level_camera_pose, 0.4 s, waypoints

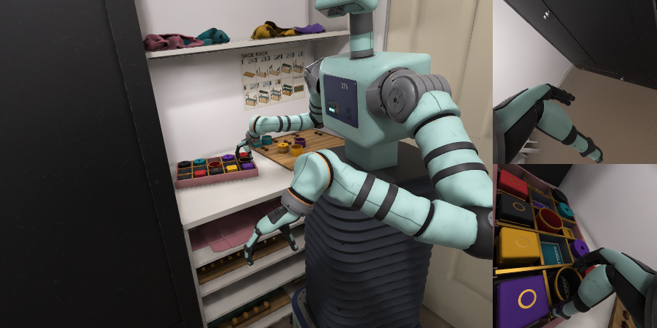R -57 538 1298, 0 100 1, -74 -1 67, 68, tips 12 -1 104, 18 80 105, 3 79 105. L 16 428 508, 0 100 0, 97 0 24, 81, tips 13 10 103, 18 -89 104, 3 -90 105. Base. Camera 590, -4 40 92, 100 9 0
R486634575500600501426499567068t500500500i500500500m500500500 L504607377500600500597500524081t500500500i500500500m500500500 B500500500

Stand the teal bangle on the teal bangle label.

R486632574500600501426499567068i500499500
